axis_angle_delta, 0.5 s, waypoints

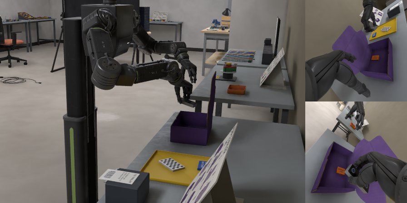R 436 -107 1020, 13 8 -99, 44 89 13, 23, tips 14 22 104, 20 58 105, 5 57 105, -9 36 47, -18 35 43. L 414 171 1047, 12 -14 -98, -66 73 -18, 81, tips 13 11 103, 20 -89 104, 5 -89 105, -8 -34 55, -18 -33 50. Base. Camera 672 -1698 1458, -22 94 -27, 97 24 2

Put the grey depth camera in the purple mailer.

right position: 1.2 3.4 -7.0; rotation: -0.31 -0.06 0.95 23.0; gripper: 0.8; thumb: 0.1 1.7 -0.5; index: -0.1 -0.8 -0.2; middle: 0.0 -0.9 -0.4; ring: 0.1 -0.1 0.0; little: 0.0 0.0 0.0
left position: 0.0 0.0 0.0; rotation: -0.77 -0.60 -0.21 0.1; thumb: 0.0 0.0 0.0; index: 0.0 0.0 0.0; middle: -0.1 0.0 0.0; ring: 0.0 0.0 0.0; little: 0.0 0.0 0.0
base: 0.0 0.0 0.0
